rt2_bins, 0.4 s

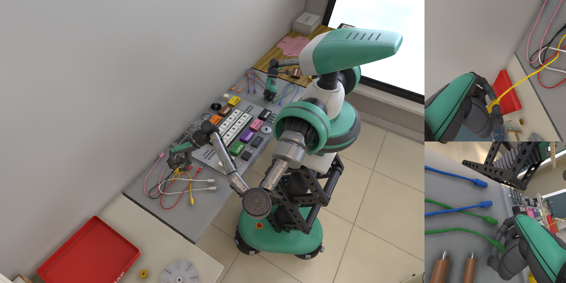R 379 -370 822, 25 23 -94, -68 74 0, 2, tips 18 35 106, 19 59 107, 6 45 62, -10 43 56, -22 42 51. L 376 502 1042, -24 68 -69, -96 -29 5, 2, tips 18 -35 106, 19 -58 108, 7 -45 63, -10 -43 56, -22 -42 51. Base. Camera -98 951 1942, 37 -55 -75, -83 -56 0

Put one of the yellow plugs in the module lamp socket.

0 128 128 128 128 128 128 255 128 128 128 128 128 128 128 128 128 128 128 128 128 128 128 140 122 200 149 137 94 253 128 127 127 128 128 128 128 128 128 128 128 128 128 128 128 128 128 128
